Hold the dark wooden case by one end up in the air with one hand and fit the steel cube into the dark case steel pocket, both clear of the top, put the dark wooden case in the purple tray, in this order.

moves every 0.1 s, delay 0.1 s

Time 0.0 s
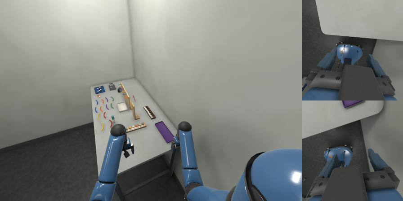C536 R548694365500600500594500533094e546654288 L456679346500600500594500533094e448645271 E481537

hold
R493497501501500500500 L500497503501504500500
R482492503502499501500 L500493509502511500500
R471487506503498501500 L499490513502515501500
R463483508504498501500 L499489514502515501500
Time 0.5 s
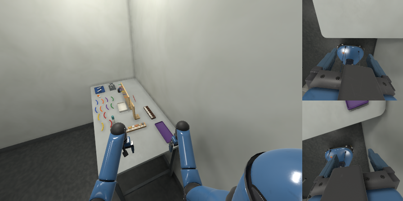C536 R543692366499600502594500534094e545654288 L456677349500600502597500522094e448644272 E481537

R458482509504498502500 L499489515503515500500
R457482509504498502500 L499490515503516500500
R457481508504497502500 L500489514503516500500
R457480508504497502500 L500489514503515500500
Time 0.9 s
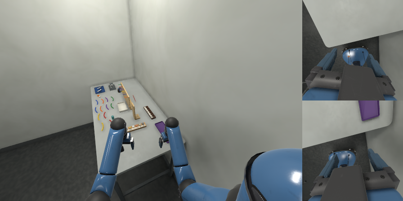C536 R524684370497600508593500537094e540653291 L456672356500600506600500498094e449641276 E481537

R458482508504498502500 L500489514503515500500
R460483508504498502500 L500489514503515499500
R467486507503498502500 L500489513503515499500
R477489505502499502500 L500491511502513500500
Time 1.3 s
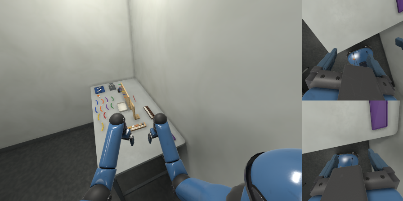C536 R506676374494599514592500540094e533650295 L456667362503599510597500474094e448637281 E481537

R487494502502499501500 L500494508501509500500
R496498500
L501499500
hold
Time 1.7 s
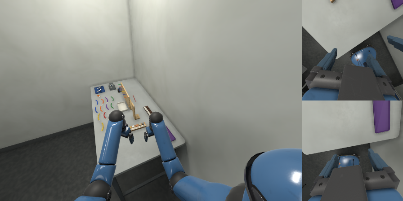C536 R501674375493598516591500541094e531649297 L456666365504599511593500464094e448635283 E481537

hold
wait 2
B502498500
B506496500
B510493500
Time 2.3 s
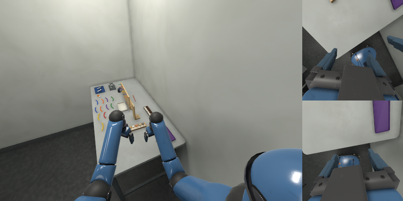C536 R501674375493598516591500541094e531649298 L456665365504599511593500464094e449635285 E481537

L501501502500500500500 B514490501
R500501503 B517487501
L500501502 B520485501
B523482501
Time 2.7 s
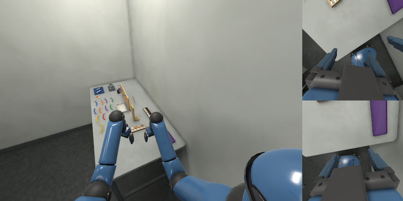C536 R501674375493598516591500541094e531649299 L456665365504599511593500464094e449635285 E481537

B526481501
B528479501
B530478501
B531477501
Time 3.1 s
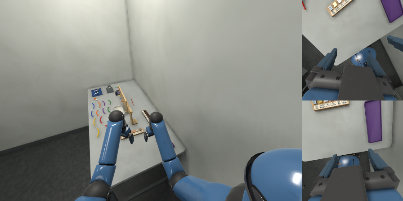C536 R501674375493598516591500541094e531649300 L456665365504599511593500464094e449635286 E481537

B532476501
B532476501
B532476501
B532476501
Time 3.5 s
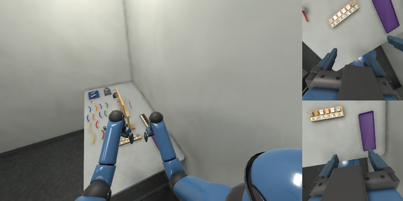C536 R501674375493598516591500541094e531649297 L456666365504599511593500464094e448635283 E481537

B531477501
B529479501
B527480501
B525481501
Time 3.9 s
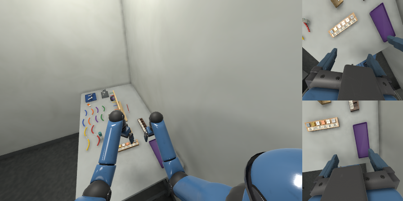C537 R501674375493598516591500541094e530649297 L456666365504599511593500464094e448635283 E481537

B523483501
B520486501
B516488501
B512490501
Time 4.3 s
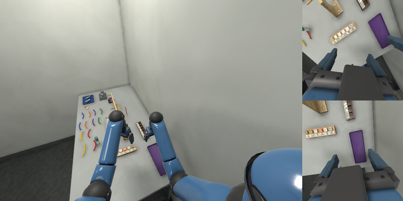C537 R501674375493598516591500541094e530649296 L456666364504599511593500464094e448635283 E481537

B509493500
B505497500
hold
R499499498500500500500
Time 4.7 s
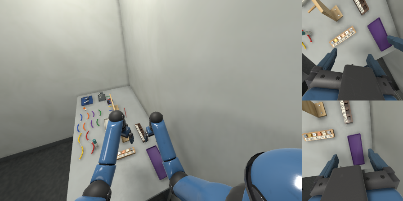C537 R501674375493598516591500541094e530649296 L456666364504599511593500464094e448635283 E481537

hold
hold
hold
hold
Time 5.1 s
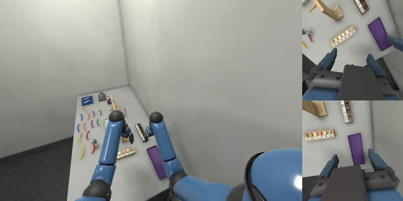C536 R501674375493598516591500541094e531649297 L456665365504599511593500464094e448635284 E481537

E512510
E533526
E550539
E549538
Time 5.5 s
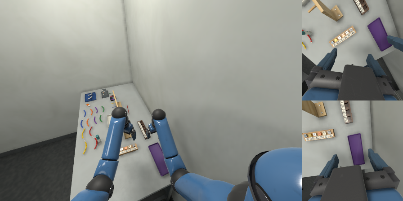C540 R512673375494598516594500534094e536647295 L467664368505599511590500457094e452634288 E485540

hold
hold
hold
hold
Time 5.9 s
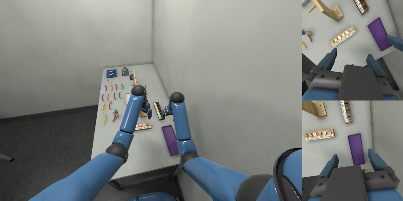C546 R532671373496598517598500521094e544645291 L486662373506599510584500445094e461632295 E493547

hold
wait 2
R497500511501500500486 L502500506501507499460
R494500525 L504501512502515498460
R492500536502499501500 L505502514502518498460
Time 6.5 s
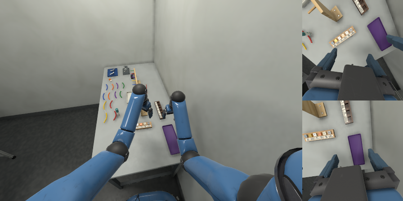C546 R532671375497598518598500520094e544644292 L487662374508599510581500441094e461631296 E494547

R490501543503498501500 L505502514502518498500
R489501546504499501500 L504501514503517498460
R489500545504499501500 L504501514503517497473
R490499542 L505501513502518497500
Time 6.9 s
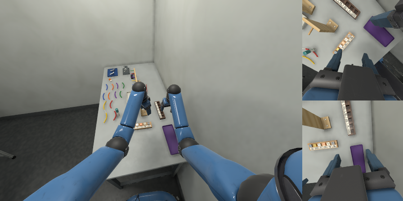C546 R528671393495598521598500522080e542636304 L489663380513599511562500421057e461627299 E494547

R491499539503499500500 L505500512502518497500
R493499531503499500500 L505501512501517497500
R496499521 L505502513501517497500
R498499510502500501500 L505506512501517497500
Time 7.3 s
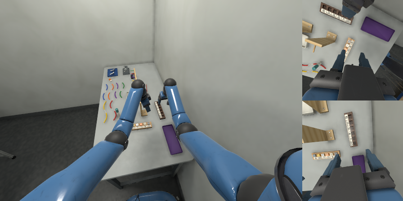C546 R524672410495597524597500524080e540623317 L491664386521598508538500407044e460622305 E494547

L504511510501515498500
L503514506501510498500
L501515503501504499500
R500500500 L500510501501501500500
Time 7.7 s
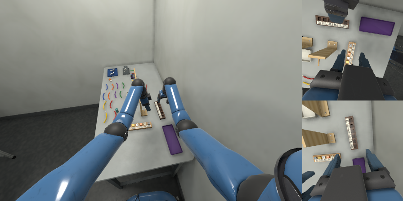C546 R523671412494597525597500524080e539622319 L493669391526597504516500401044e460614310 E494547

hold
hold
hold
R500501499 L500501499
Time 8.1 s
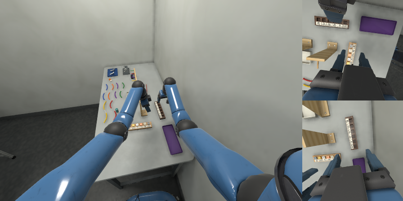C546 R523672412494597525597500524080e540621319 L493671391526597504515500401044e460615310 E494547

R500505499e500505500 L500505499e500505500
R500511499e500511501 L500511499e500512500
R500516500e500517501 L500517500e500517500
R500521500e500519500 L500521500e500519501
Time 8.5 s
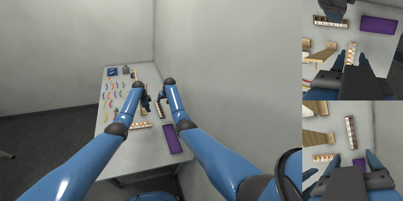C546 R523672412494597525597500524080e539621319 L493671391526597504516500401044e460614310 E494547

R500524500e500519500 L500523500e500518501
R500521500e500518500 L500520500e500518501
R500518500e500518501 L500517500e500518501
R500517499e500519501 L500518500e500519500
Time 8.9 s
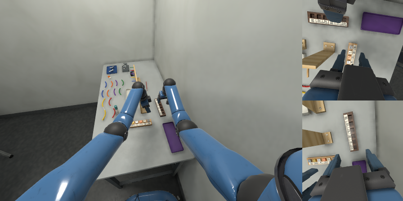C546 R523673412494597525597500524080e539621318 L493673391526597504516500401044e460614310 E494547

R500519499e500520500 L500519500e500519500
R500519500e500519500 L500518499e500519500
R500517500e500518501 L500517500e500519500
R500518500e500519501 L500519500e500519500
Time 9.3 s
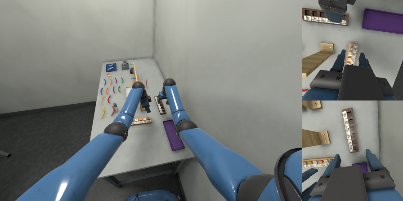C546 R523674412494597525597500524080e539621319 L493673391526597504516500401044e460614310 E494547

R500518500e500519500 L500518500e500519500
R500518499e500519500 L500518499e500519500
R500518499e500519500 L500518499e500518500
R500517499e500518501 L500517500e500518500
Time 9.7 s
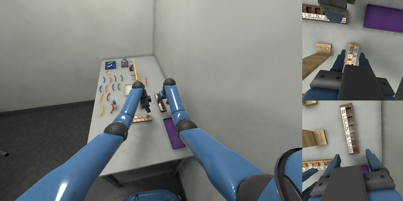C546 R523673412494597525597500524080e539621319 L493673391526597504516500401044e460614310 E494547

R500517500e500518501 L500517500e500518501
R500518500e500518501 L500518500e500519500
R500518500e500519500 L500518500e500519500
R500518500e500519500 L500518499e500519500
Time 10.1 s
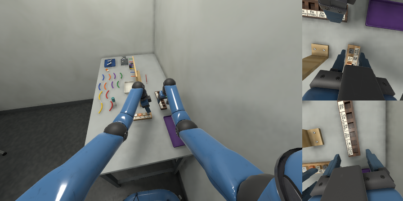C546 R523673412494597525597500524080e539621319 L493673391526597504516500401044e460614310 E494547

R500515500e500518501 L500515499e500519500
R500510499e500516501 L500510500e500516500
Re500508501 L500504500e500508501
Le500501501
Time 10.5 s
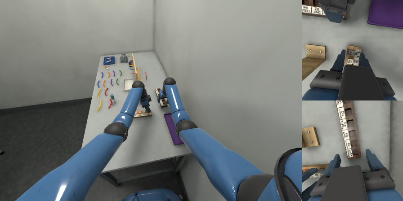C546 R523672412494597525597500524080e539621319 L493671391526597504516500401044e460614310 E494547

hold
hold
hold
R501510500 L500509500
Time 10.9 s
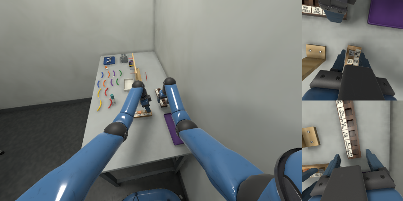C546 R523671412494597525597500524080e539622319 L493671391526597504516500401044e460615310 E494547

R501519501 L500518500
R501520500 L500518500
R500517500500500499500 L500514500500500500500
R500515500 L500507500
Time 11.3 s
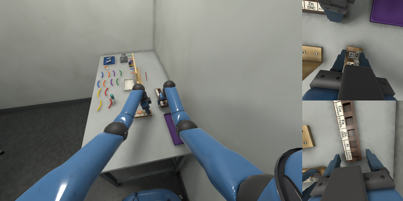C546 R524679412494597525597500524080e540622318 L493678391526597504515500401044e460614310 E494547

R500512500500500500500
R500507499
hold
hold
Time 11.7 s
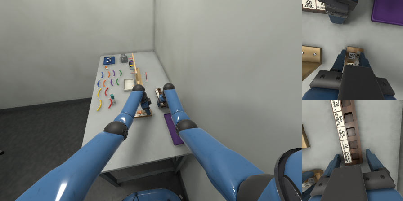C546 R523683412494597525597500524080e539621319 L493679391526597504516500401044e460614311 E494547

hold
R500500500500500500460 L500500500500500500460
R501500500500500500460 L500500500500500500460
R501499500500500500460 L500500500500500500460
hold
L500499499500500500460
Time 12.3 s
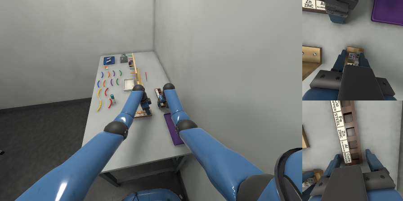C546 R524683412494597525597500524065e539621319 L493679391526597504516500401027e460613311 E494547

R499500500500500500460 L500499499500500500473
R499500500500500500460
R500500499500500500490 L500500500
R500500499500500500490
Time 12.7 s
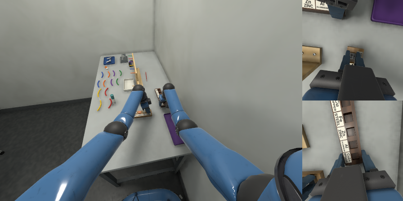C546 R523683412494597525597500524054e539621319 L493679391526597504516500401019e460614311 E494547

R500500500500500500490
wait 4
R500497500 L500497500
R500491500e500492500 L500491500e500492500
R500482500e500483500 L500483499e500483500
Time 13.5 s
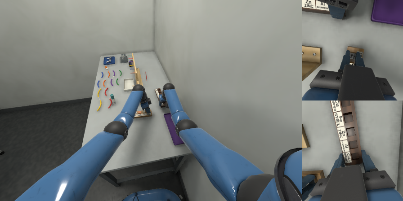C546 R523683412494597524597500524054e539620319 L493678391526597504516500401019e460613311 E494547

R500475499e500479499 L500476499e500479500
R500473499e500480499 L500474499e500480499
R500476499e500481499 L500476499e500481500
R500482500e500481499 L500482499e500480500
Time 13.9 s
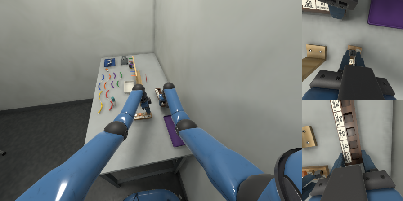C546 R523682412494597524597500524054e539621319 L493677391526597504516500401016e460614311 E494547

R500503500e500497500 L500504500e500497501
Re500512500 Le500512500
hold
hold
